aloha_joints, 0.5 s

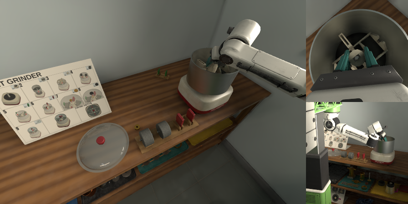R joints 96 70 -89 111 42 -78 -124, 759 -451 1038, 43 -38 -82, -67 -74 0, 42. Torso joints 484. Base. Camera 503 146 1402, 51 -41 -75, -63 -78 0
[1.684, 1.215, -1.552, 1.944, 0.741, -1.363, -2.158, 0.45, 0.484, 0.000, 0.000, 0.000]

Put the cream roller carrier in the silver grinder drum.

[1.688, 1.199, -1.568, 1.938, 0.721, -1.350, -2.159, 0.35, 0.484, 0.000, 0.000, 0.000]
